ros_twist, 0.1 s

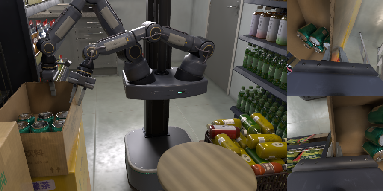R 204 -587 325, 0 0 -100, 100 -5 0, 4. L 346 -474 334, 43 -35 -83, 3 93 -37, 24. Camera 1324 -334 793, -90 15 -41, 16 99 0

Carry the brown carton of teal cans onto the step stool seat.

right_twist: {linear: {x: -0.001, y: -0.003, z: 0.060}, angular: {x: -0.04, y: -0.03, z: 0.00}}
right_gripper: {position: 0.000}
left_twist: {linear: {x: 0.000, y: -0.002, z: 0.066}, angular: {x: -0.01, y: -0.03, z: 0.00}}
left_gripper: {position: 0.000}
